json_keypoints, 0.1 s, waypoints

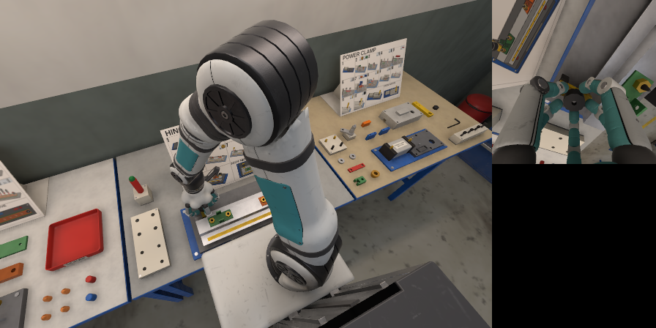R 366 175 79, 0 0 -100, -91 41 0, 40, tips 0 -28 146, 26 -9 146, 16 23 146, -16 23 147, -26 -9 146. Base. Head -23 55. Camera 7 160 818, 52 -23 -82, -40 -92 0
{"arm": {"points": [366.3, 176.1, 199.2, 393.7, 163.1, 79.3, 339.1, 187.8, 79.1], "thumb": [0.0, -27.7, 146.4], "index": [25.8, -8.5, 146.2], "middle": [16.3, 22.5, 146.2], "ring": [-16.4, 23.1, 146.9], "little": [-26.5, -8.8, 146.4]}, "base": [0.0, 0.0, 0.000], "head": [-0.409, 0.968]}

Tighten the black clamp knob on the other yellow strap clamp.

{"arm": {"points": [365.7, 176.1, 198.9, 390.8, 180.8, 79.0, 341.1, 170.2, 78.9], "thumb": [0.0, -22.5, 146.4], "index": [21.8, -7.5, 146.2], "middle": [14.3, 19.5, 146.2], "ring": [-13.4, 18.1, 145.9], "little": [-22.5, -6.8, 146.4]}, "base": [0.1, 0.2, 0.000], "head": [-0.406, 0.963]}
